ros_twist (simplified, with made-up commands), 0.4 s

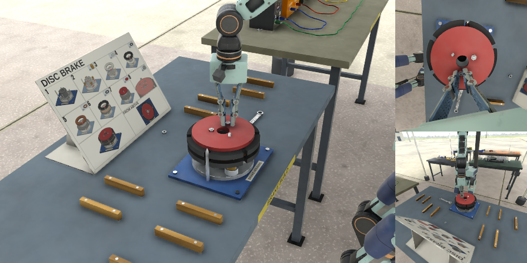R 527 214 139, 0 0 -100, 93 37 0, 13. Base. Camera 102 1173 758, 40 -74 -53, -89 -46 -3

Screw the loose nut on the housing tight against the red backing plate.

twist: {linear: {x: 0.000, y: 0.000, z: 0.000}, angular: {x: 0.00, y: 0.00, z: -1.54}}
gripper: {position: 0.010}
cmd_vel: {linear: {x: 0.000, y: 0.000}, angular: {z: 0.000}}
